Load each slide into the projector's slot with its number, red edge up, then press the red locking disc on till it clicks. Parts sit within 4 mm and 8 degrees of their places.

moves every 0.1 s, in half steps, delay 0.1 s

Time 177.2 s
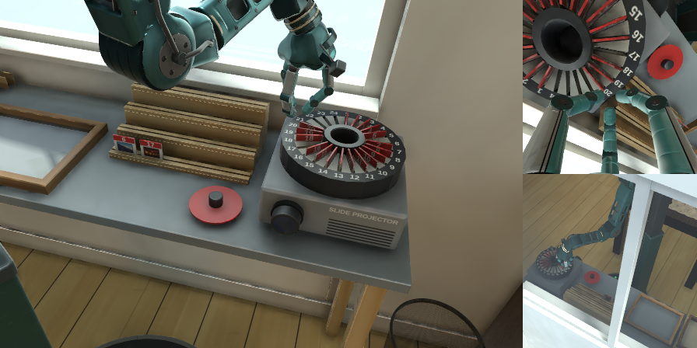C539 R525599422497600501400497506021t500482653i516509652m483510652e474551368

R387514513500528500500
R389524513500528500500
R391532512502528500500
R393538512502528500500
R393542512504526502500
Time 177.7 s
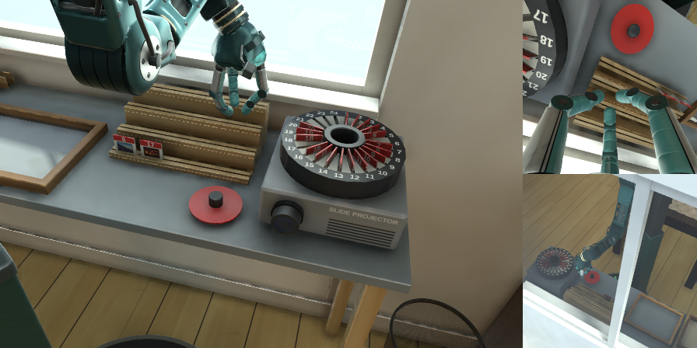C539 R496604425500600503405499531021t500482653i516509652m483510652e465553365

R393542512508526501500
R393544512512528503500
R393544512514528503500
R397544512510526505500
R403544512507526508500
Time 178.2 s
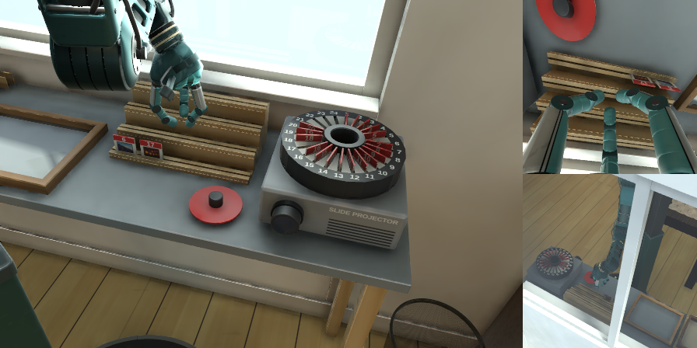C539 R469615429502599512415495553021t500482653i516509652m484510652e460553365

R421546510499522508500
R443550510488518507500
R467550509480514504500
R484546505480510502500
R496542500486504501500
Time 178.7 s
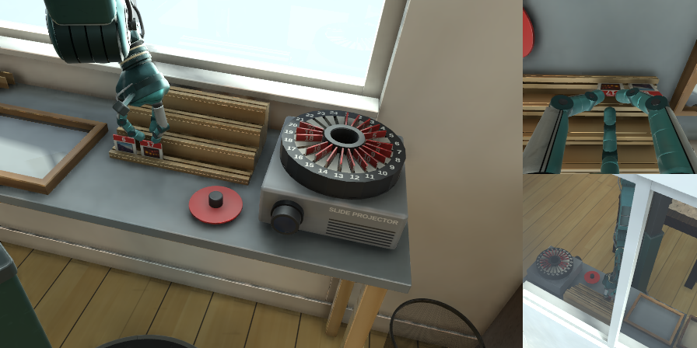C539 R453627431500600504425498567021t500482653i516509652m484510652e454550377

R500536500
R500522500
hold
hold
hold
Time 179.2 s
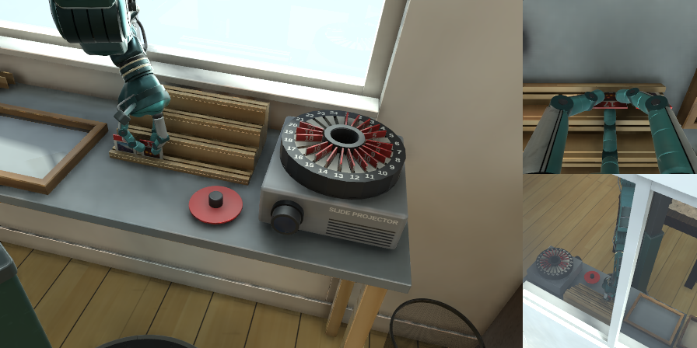C539 R453634431500600500426500567021t500482653i516509652m484510652e453546385

Rt500503500i498499500m502499500
Rt500505500i496498500m504498500
Rt500505500i496498500m504498500
Rt500505500i496498500m504498500
Rt500505500i496498500m504498500
Rt500505500i496498500m504498500
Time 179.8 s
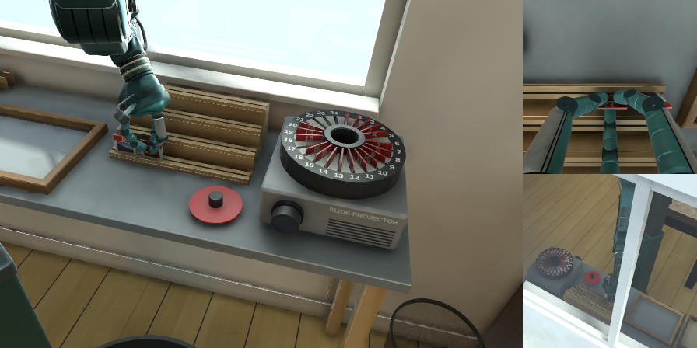C539 R453633431500600500426500567011t500488653i512507652m487507652e453546385

Rt500505500i496497500m504497500
Rt500500499i496497500m500500499
Rt500499499i495497500m500500499
Rt500506498i495497497m507496497
Rt500516492i484491488m519489489
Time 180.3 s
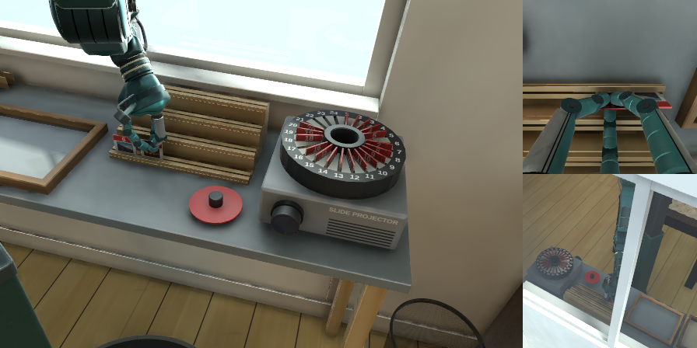C539 R453633431500600500426500567004t500490653i508504653m488507653e453546385

Rt500523487i475486479m528484480
R500496500t500524484i472484476m530482476
R500484500
R502470498504500500500
R506456496514498501500
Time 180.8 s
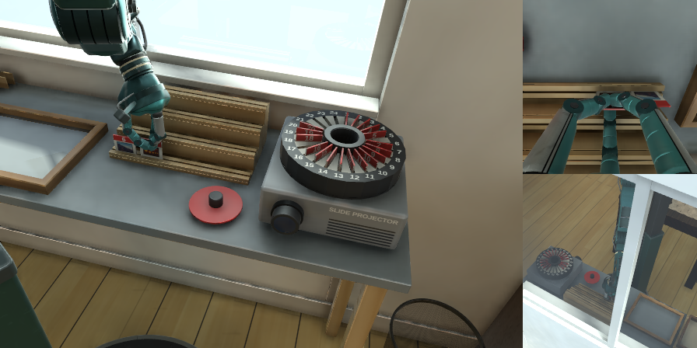C539 R453632431500600500426500567000t500494652i506503652m491505652e453547384

R512446493524494502500
R525438488528490500500
R545436483526488496500
R566440477517486493500
R584448473507484491500
